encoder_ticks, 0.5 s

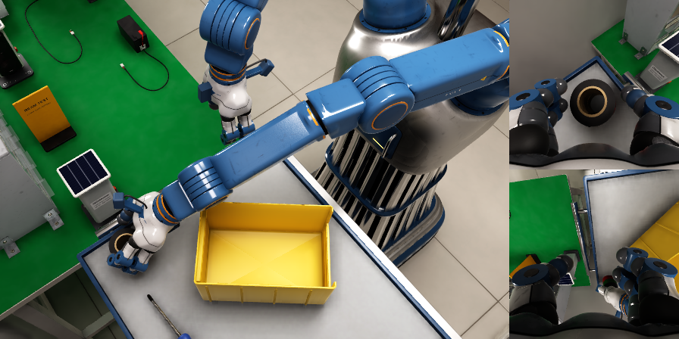R joints -21 37 -7 87 -21 59 -54, 535 -76 1145, 10 -1 -99, 16 99 1, 52, tips 0 -38 116, 15 37 118, -15 37 118. L joints -17 83 -21 33 22 23 53, 797 -35 1029, 69 -29 -66, -51 -85 -15, 68, tips 0 46 116, 15 -42 117, -15 -48 117. Torso joints 277. Camera 810 370 1913, -29 -37 -88, -79 61 0
1803,2465,1973,3033,1812,2715,1428,52,0,-38,116,15,37,118,-15,37,118,1855,2993,1808,2418,2295,2310,2647,68,0,46,116,15,-42,117,-15,-48,117,277

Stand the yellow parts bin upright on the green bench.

1706,2494,1937,3054,1779,2648,1616,34,0,-26,113,15,25,115,-15,25,115,1828,2916,1775,2380,2278,2449,2691,68,0,47,116,15,-44,118,-15,-45,117,277
